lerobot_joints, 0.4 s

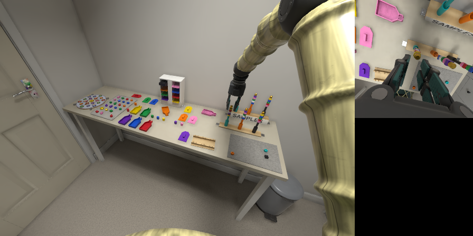R joints 133 -4 -5 79 8 -54 9, 890 -216 989, 1 0 -100, -24 -97 0, 28. Torso joints 594. Camera 136 12 1455, 78 11 -62, 14 -99 0
{"j1.pos": 132.8, "j2.pos": -4.4, "j3.pos": -5.0, "j4.pos": 78.5, "j5.pos": 8.2, "j6.pos": -54.3, "j7.pos": 9.1, "grip.pos": 25, "t1.pos": 594.3}

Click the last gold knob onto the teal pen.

{"j1.pos": 141.5, "j2.pos": -6.3, "j3.pos": -4.3, "j4.pos": 89.9, "j5.pos": 9.6, "j6.pos": -51.5, "j7.pos": 8.7, "grip.pos": 73, "t1.pos": 594.6}
